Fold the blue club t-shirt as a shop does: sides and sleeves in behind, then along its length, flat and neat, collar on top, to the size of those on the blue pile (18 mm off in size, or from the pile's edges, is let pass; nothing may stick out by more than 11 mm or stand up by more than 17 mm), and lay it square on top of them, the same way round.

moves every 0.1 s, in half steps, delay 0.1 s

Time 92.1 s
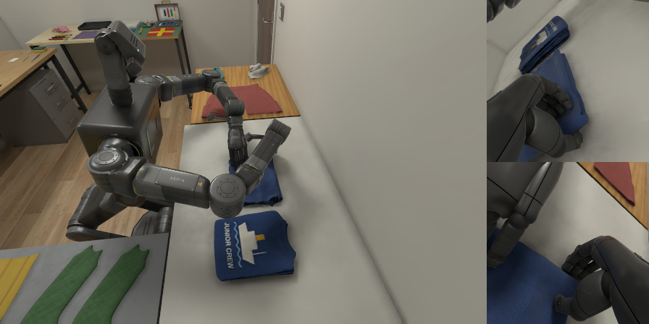C546 R522674424501599488493512599036t514521624i521572626m504572626r488573622l473574610e485626341 L486674421502598483493518598035t515478625i521428625m504428625r488428621l472426609e456634525

R498500496497500500500 L498504496497500500500
R499500494t501502500i500498500m500499500r500495500l500496500 L498504496496500499500t501498500i500502500m500501500r500504500l500504500
R498500493496500499500t501507499i500495499m500497499r500493500l500493500 L498504496496500499500t501492499i500504499m499502499r500506500l500506500
R498502493t501511498i500493499m500496499r500493500 L498504493494500501500t501486498i500506499m500503499
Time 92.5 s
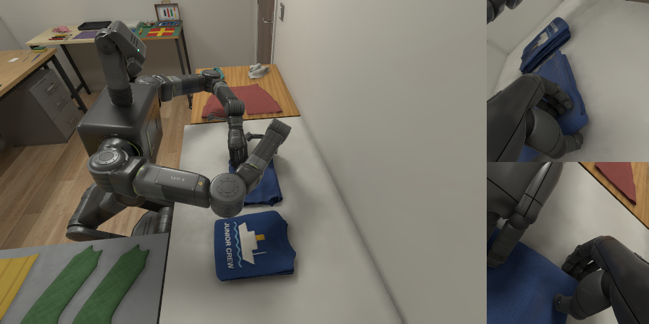C546 R522674424501599486493514599032t515523624i521570625m504571625r488569622l473570610e486625341 L486674421502598481493520598033t515477624i521429625m504428625r488431621l472429609e455634525

R498500493t501514497i500492498m500495499 L498504493494500501500t501482496i500509498m500504499
R499500494t502517496i500491498m500495499r500497500l500498500 L499500494t501484495i500509498m500505499r500502500l500501500
R499498494m500495499l500497500 L498498496i500508498m500505499r500502500l500502500
R499498494503500500500t501511497i500494499m500495499r500497500l500497500 L499498494503500500500t501493498i500507499r500503500l500503500
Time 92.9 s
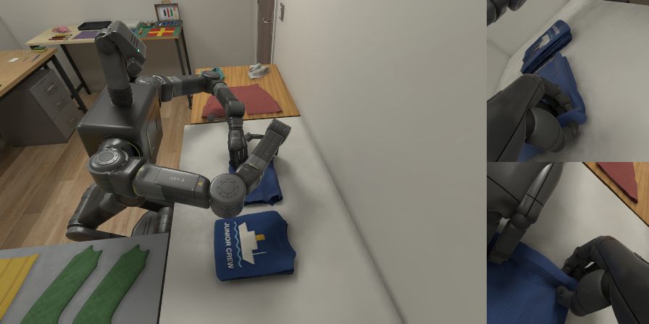C546 R522674423501599485493515599013t516536622i521562624m504566624r488564622l473567610e485625341 L486674420501598478493522597011t516460620i521436624m504433624r488434621l472432609e455635525

R499498492507500500500t500506498r500497500l500496499 L499498494506500499500m500503500l500503500
R499498492509500502500t500507498i499494499m500496500r500497500 L499496494507500500500t500494499i500506499m500503500r500502500
R499498492512500501500t500505498r500497500l500497500 L498496493507500500500t500493498i500507498m500504500r500503500l500503500
R499496492512500501500t500508497i500493498m500497499 L499498492507500500500i500507498
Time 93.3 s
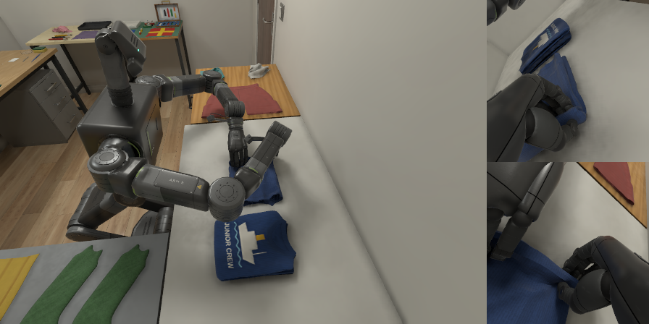C546 R522674422501599489493511599007t517539621i521560624m504562624r488561622l473562609e485626339 L486674419501598481493519598007t516459621i521438624m504436624r488437621l472435609e456635524

R499498492512500501500m500497499r500498500l500498500 L499498492507500500500t501492497i500508498m500504499r500503500l500503500
R499498492510500500500t500509497i500493498m500497499 L499498494507500500500
R498498496507500500500 L498498496507500500500t501491497r500502500
R500498497504500501500t500509497i499492498m500497499r500499500l500499500 L497498498507500500500i500508498m500503499
